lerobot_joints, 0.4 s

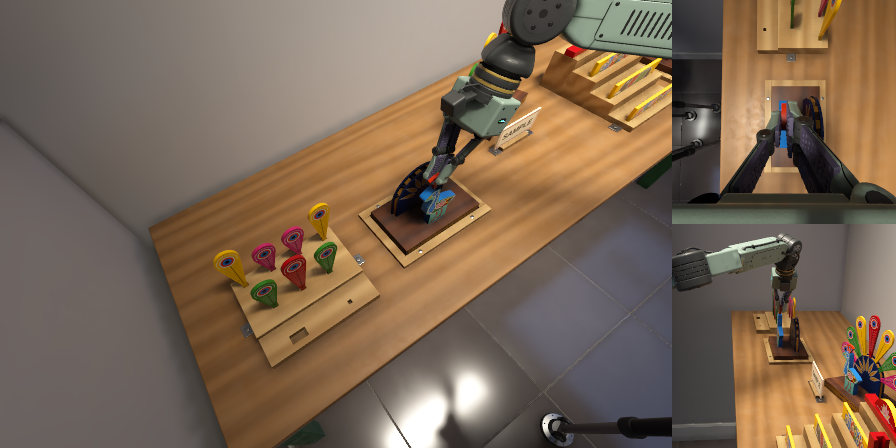R joints 75 107 -81 102 127 -78 132, 702 -77 172, 10 41 -91, 97 -24 0, 5. Torso joints 585. Base. Camera 541 300 602, 44 -35 -83, -72 -68 -9
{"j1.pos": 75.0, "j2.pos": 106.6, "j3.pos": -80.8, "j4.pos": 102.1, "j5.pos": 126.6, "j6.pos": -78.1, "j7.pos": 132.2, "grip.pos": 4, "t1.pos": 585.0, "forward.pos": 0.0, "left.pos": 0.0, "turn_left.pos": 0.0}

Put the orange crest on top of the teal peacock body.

{"j1.pos": 75.1, "j2.pos": 105.7, "j3.pos": -81.7, "j4.pos": 102.8, "j5.pos": 125.5, "j6.pos": -77.2, "j7.pos": 132.2, "grip.pos": 0, "t1.pos": 585.0, "forward.pos": 0.0, "left.pos": 0.0, "turn_left.pos": 0.0}
